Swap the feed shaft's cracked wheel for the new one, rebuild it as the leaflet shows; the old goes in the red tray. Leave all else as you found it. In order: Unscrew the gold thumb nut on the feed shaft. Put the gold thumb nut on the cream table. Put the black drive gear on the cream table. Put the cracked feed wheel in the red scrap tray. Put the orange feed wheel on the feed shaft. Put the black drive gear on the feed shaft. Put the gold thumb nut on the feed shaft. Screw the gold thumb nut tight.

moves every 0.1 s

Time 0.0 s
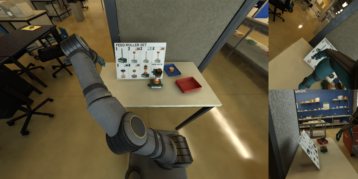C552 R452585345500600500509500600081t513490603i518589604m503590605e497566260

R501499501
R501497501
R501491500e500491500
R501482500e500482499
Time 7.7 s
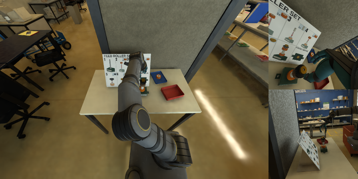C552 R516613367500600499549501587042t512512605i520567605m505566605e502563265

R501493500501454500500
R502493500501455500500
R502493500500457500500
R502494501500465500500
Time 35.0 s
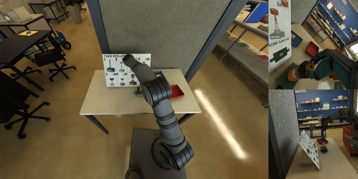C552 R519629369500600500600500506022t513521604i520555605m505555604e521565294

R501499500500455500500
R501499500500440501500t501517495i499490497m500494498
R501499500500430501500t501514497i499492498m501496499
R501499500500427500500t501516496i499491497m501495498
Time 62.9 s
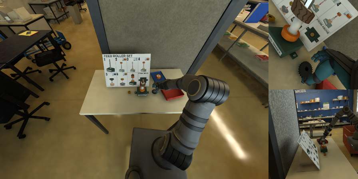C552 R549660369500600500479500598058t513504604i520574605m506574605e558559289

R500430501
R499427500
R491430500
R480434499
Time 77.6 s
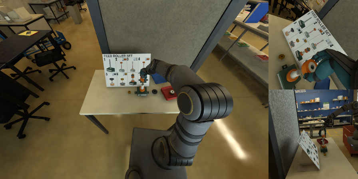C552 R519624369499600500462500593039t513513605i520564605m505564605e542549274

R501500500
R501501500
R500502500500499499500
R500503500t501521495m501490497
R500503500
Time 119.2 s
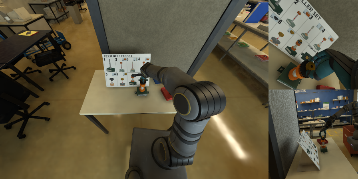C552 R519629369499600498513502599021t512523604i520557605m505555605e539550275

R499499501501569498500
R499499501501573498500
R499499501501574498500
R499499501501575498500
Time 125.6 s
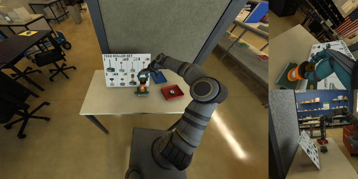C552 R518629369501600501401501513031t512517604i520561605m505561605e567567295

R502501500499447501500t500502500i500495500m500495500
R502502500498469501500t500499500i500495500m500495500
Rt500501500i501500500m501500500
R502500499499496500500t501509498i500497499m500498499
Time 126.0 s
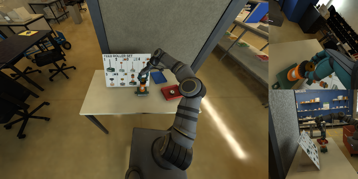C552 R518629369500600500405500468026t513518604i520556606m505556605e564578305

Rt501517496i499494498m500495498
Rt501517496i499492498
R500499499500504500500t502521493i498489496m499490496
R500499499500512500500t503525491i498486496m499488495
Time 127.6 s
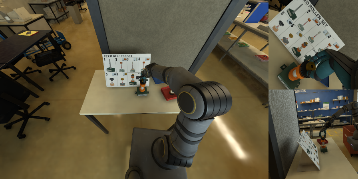C552 R519630369499600499495501600019t510523603i521556605m504555604e543550275

R499499500501556499500
R500499501501562499500
R500499501501567498500
R499499501501570498500
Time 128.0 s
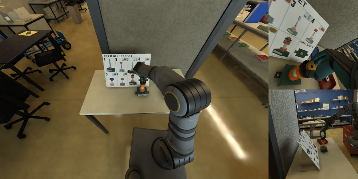C552 R519630369498600499560502580020t511523604i520556605m504554604e535552278

R499499501500570498500
R499499501500570498500
R499499501500570498500
R500499501499567498500t506525491i498486495m500489495
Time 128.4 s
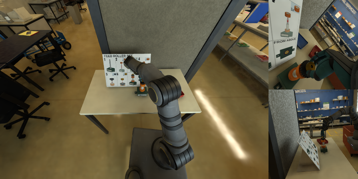C552 R519630369499600500599501514020t511523604i520556605m504555604e526561291

R500499501499543499500t502510498i499494499m500495499
R500499501499511499500t500499500i500501500m500501500
R500499500500477500500m500501500e509484487
R500499500500452500500t501499500i500502500m500502500
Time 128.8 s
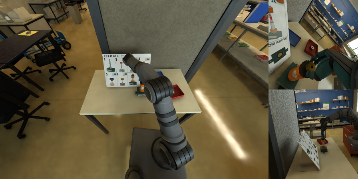C552 R519630369500600500600500496024t510521604i520557605m504556605e524567297

R500499500500438500500t501498500i500502500m500502500
R500499500500432500500t501495500i500505500m500505500
R500499499500431500500t501494500i500505500m501506500
R500499499500430500500t501496500i500503500m501504500
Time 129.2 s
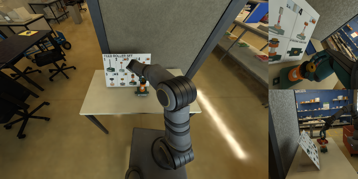C552 R519630369499600499572501570034t512516604i520562605m504562605e532555284

R500499499501432500500t501499500
R500500499501435500500m501500500
R501500500501440500500
R502499501501445500500e528497495
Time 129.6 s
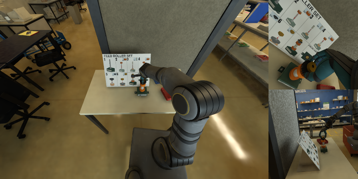C552 R518630368500600498507502600035t512515604i520562605m505563605e540550275

R502499502501448501500
R502498502501447501500
R501498503500444501500
R501497503500440502500
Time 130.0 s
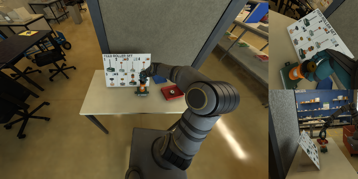C552 R519630369503600499449502586034t512515604i520562605m505563605e551551278

R500497502500435503500i499500500
R501497502500432503500
R501497502500430503500
R502498501500430502500t500505500i500495500m500495500
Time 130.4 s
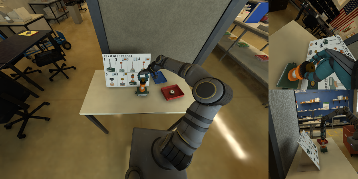C552 R518629369502600500404501528034t512516604i519562605m505563605e566562290

R502499501499430502500t500510500
R502501500499442501500t500504500i500495500
R502502500498463501500t500497500i500495500m500495500
Rt501500500i500499500m500500501
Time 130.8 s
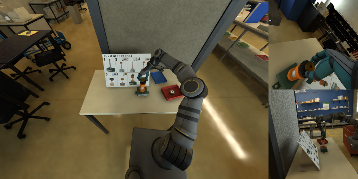C552 R518629369500600501405500469027t513518604i520557606m505557605e565577304

R501500499499494500500t501514497i500494498m500495498
Rt502526492i499489496m499490495
Rt502521494i499490497m500491496
Rt502520494
R500499500t502521493i498490497m500491496
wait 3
R499498500
hold
Rt502523492i499489497m499490496
Rt502526490i498487496m499489495
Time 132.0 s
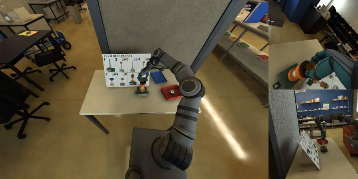C552 R518630369500600500406500467022t513522604i520556605m505556604e564579306

Rt503529488i498486495m499487494
Rt503530487i498485495m500486494
R499499500500501500500
R499498500500508500500
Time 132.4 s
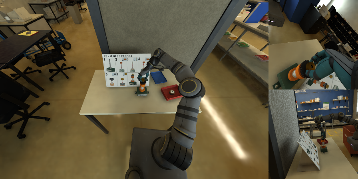C552 R518630369500600500406500467021t513522604i521555605m505556604e564579306

R499498500500518500500
R499498500500536501500
R499498499500551501500
R499498499500562501500
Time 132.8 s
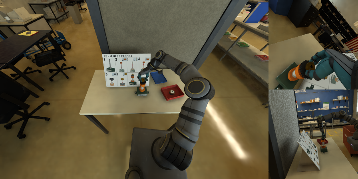C552 R518630369500600500400500498021t513522604i521555605m506556604e568571299

R499499499500566500500
R499499500500567500500
R500500500500567500500
R500500500500564500500t505531487i497488496m499487495
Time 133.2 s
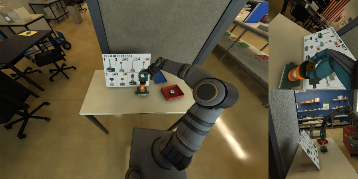C552 R518630369501600499425501566020t511522604i521554605m506555604e561556284

R500499500501560500500
R500499500501553500500
R500498500502546501500
R500498500501540501500
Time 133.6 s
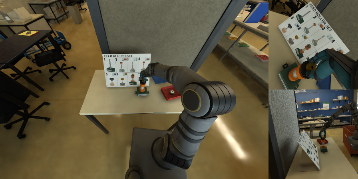C552 R518630369500600499477501597021t511522604i520554605m505556605e546550276

R500499500501538500500
R500499500500537499500t507530487i498487495m499486494
R500499500501536499500
R500498500501536499500
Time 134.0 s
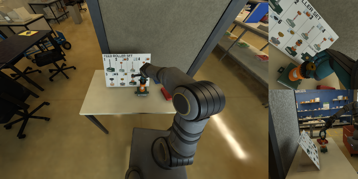C552 R518630369499600499519501598020t512523604i520555605m504557605e539550275

R500498500501536499500
R500499500500536499500
R500499500500536499500
R500499500500536499500
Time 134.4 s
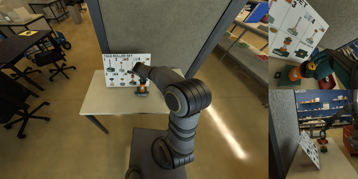C552 R518630369499600500555501583020t513523604i520556605m504556605e535552279

R500499500500536499500i497485494
R500499500500536500500
R500499500500536500500
R500499499500536500500
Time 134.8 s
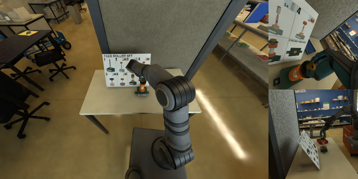C552 R518630369499600500583501555020t512523604i519556605m504557605e530556285

R500499499500536499500
R501499499499536499500i498485495m501484493
R500498498499536500500
R501499498499532500500
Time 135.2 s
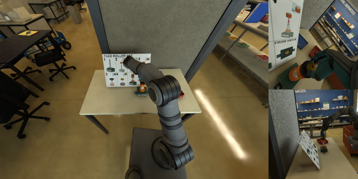C552 R518630369500600500598500519020t508524603i521555605m505558605e526563292

R501498498500525500500
R500498497500519500500t512528488m499482492
R500498497500515500500
R500499498500514500500t514528488
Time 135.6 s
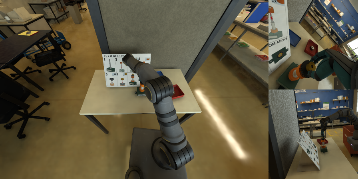C552 R518630369500600500600500494020t508524603i520556605m507557605e523567297

R500499500500513500500
R500498500499511500500t514528488i497483494m498485494
R500499500499508500500
R500498500500506500500
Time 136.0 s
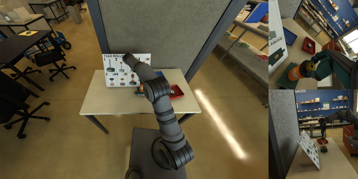C552 R518630369500600500598500482019t507524603i520556605m507557605e523570299

Rt516528487
R500499500500502500500
R501500500500500500500
hold
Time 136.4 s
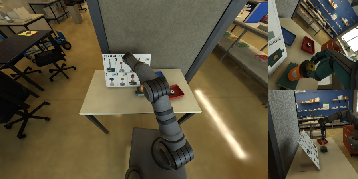C552 R518630369500600500598500480019t508524603i520556605m506556605e522571300

Rt517529487
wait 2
R500499501t514524490i497486495m498488495
R500498501t506510498i499495499m499495499
Rt500499500i500501500m500501500
R501497501t500499500i500501500m501501500
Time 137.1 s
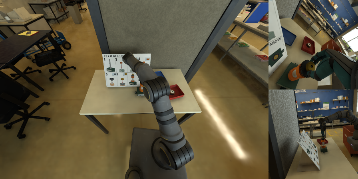C552 R518629369500600500598500481021t508523604i520557605m506557605e523571300

R501497500t501498500i500501500m501502500
R501495500500500500500t501500500m500499500
R501487500500497500500t501497500i500502500m500502500
R501478500500493500500t501495500i500504500m500503499
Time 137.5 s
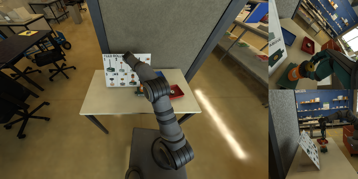C552 R519628369500600500598500481025t508521604i520559605m506559605e523570299

R501470499499489500500t503489500i500510499m500511499
R502465497499487500500t503496501i500504500m499504500
R503461491499485500500t503494501i500507500m499507501
R505459484500484500500i500503500
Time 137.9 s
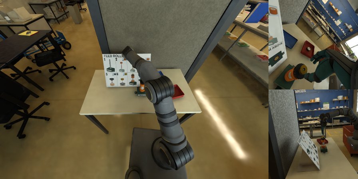C552 R519618368500600500600500494040t511514604i520566605m506566605e524565295

R506459477500483500500t501492500i500508500m500509500
R507462472500484500500t501498500i500502500m500502500
R507469474500487500500t500494500i500506500m500506500
R506477479500490500500t500490500i500510500m500509500
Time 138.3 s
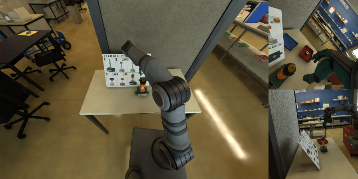C552 R520605360500600500599500513051t512509604i520572605m506572605e529555283

R504487488t500485500i500515500m500515500
Rt500487500i500510500m500511500
Rm500505500
R501499500
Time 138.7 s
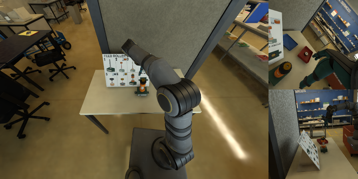C552 R521602357500600500598500518080t512493604i521585605m506586606e531553279

hold
hold
hold
hold
R502500500
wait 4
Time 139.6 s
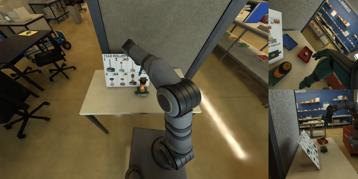C552 R521602357500600500598500517080t512493604i521585605m506586606e531553279

hold
hold
hold
hold
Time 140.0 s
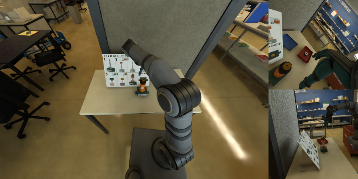C552 R521602357500600500598500517080t512493604i521585605m506586606e531553279

hold
hold
hold
hold
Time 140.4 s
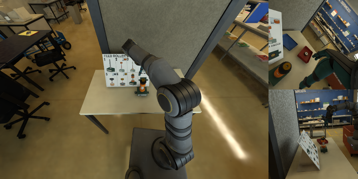C552 R521602357500600500598500517080t512493604i521585605m506586606e531553279

done
